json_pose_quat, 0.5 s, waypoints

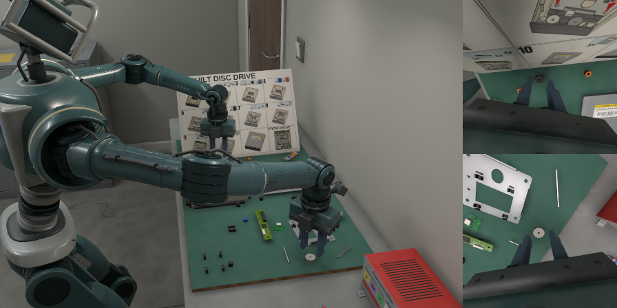R 505 -458 51, 0 0 -100, 33 -94 0, 35. L 545 96 53, 0 1 -100, 76 -65 -1, 29. Base. Camera -63 -1109 762, 42 78 -47, 87 -49 -3
{"right": {"position": [0.505, -0.458, 0.051], "rotation": [0.000, -0.986, -0.169, 0.000], "gripper": 0.035}, "left": {"position": [0.545, 0.096, 0.053], "rotation": [0.004, -0.908, -0.418, 0.000], "gripper": 0.029}, "base": [0.000, 0.000, 0.000]}

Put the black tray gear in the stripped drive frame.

{"right": {"position": [0.505, -0.459, 0.052]}, "left": {"position": [0.543, 0.093, 0.030], "rotation": [0.000, -0.908, -0.418, 0.002]}}
